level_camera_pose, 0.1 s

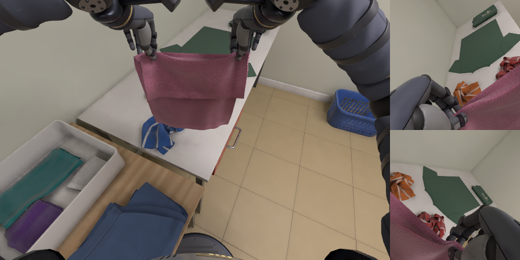R 106 230 411, 0 99 16, -9 -15 98, 2, tips 12 43 122, 23 58 125, 4 61 125, -13 57 122, -27 57 109. L -111 227 408, 0 99 17, -8 17 -98, 0, tips 23 -44 123, 20 -62 126, 4 -57 124, -13 -53 122, -28 -55 109. Base. Head 0 53. Camera 1485, 0 80 61, 100 0 0
R526557353500599516491485598002t500500500i500500500m500500500r500500500l500500500 L472557352500599517492517402000t500500500i500500500m500500500r500500500l500500500 B500500500 E500500

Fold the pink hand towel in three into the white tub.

R527557353500599516492484598000t506522489i498486494m500492496r501498499 Lt497477488i500520492m501506497 B500500570 E500501
